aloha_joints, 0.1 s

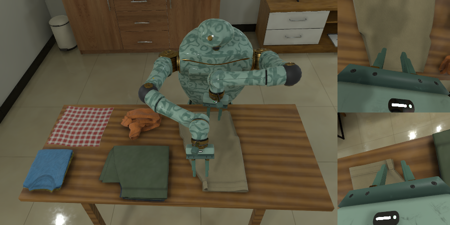R joints 119 18 -97 75 96 -84 86, 743 -85 846, 51 2 -86, 0 -100 -3, 40. L joints 134 13 -95 113 -105 96 -118, 448 -16 876, 12 -4 -99, -14 -99 3, 40. Torso joints 118. Base. Camera 1370 -112 1827, -70 -9 -70, -6 100 -7
[2.346, 0.218, -1.655, 1.969, -1.833, 1.679, -2.063, 0.36, 2.077, 0.321, -1.687, 1.313, 1.680, -1.458, 1.496, 0.36, 0.118, 0.000, 0.000, 0.000]

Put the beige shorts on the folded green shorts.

[2.361, 0.312, -1.705, 1.957, -1.885, 1.656, -2.103, 0.36, 2.074, 0.321, -1.683, 1.318, 1.680, -1.453, 1.495, 0.36, 0.118, 0.000, 0.000, 0.000]
